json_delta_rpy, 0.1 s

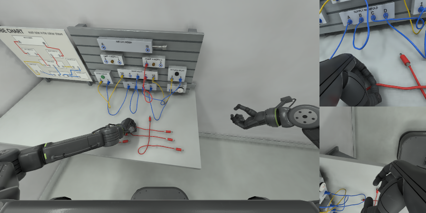R 427 -304 200, 66 74 -15, -20 -2 -98, 15, tips 14 20 91, 14 58 92, 5 37 62, -9 34 55, -18 33 50. L 457 132 9, 13 -48 -87, -97 -26 0, 0, tips 15 -31 91, 16 -43 92, 5 -37 52, -9 -36 47, -18 -35 43. Base. Head 0 52. Camera 128 -1 614, 62 0 -78, 0 -100 0

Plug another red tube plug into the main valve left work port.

{"left": {"thumb": {"thumb_x": -0.3, "thumb_y": 1.6, "thumb_z": 0.5}, "index": {"index_x": -0.8, "index_y": -2.8, "index_z": 1.0}}}
